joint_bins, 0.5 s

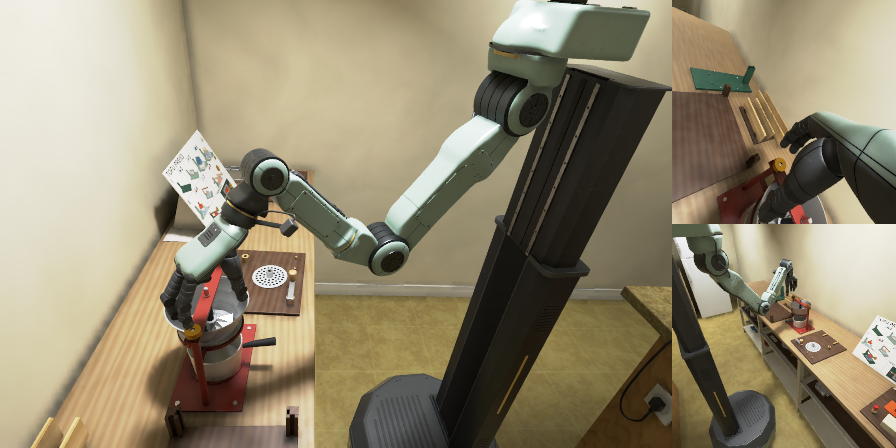R joints -14 33 103 10 -100 -12, 678 208 296, 0 0 -100, 86 51 0, 90, tips 20 1 151, 31 109 150, 8 111 150, -14 48 80. Torso joints 772. Base. Camera 560 740 809, -15 -83 -53, -99 14 7

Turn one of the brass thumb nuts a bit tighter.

141 149 96 175 120 67 137 128 138 128 128 118 128 128 117 128 128 128 128 128 128 128 128
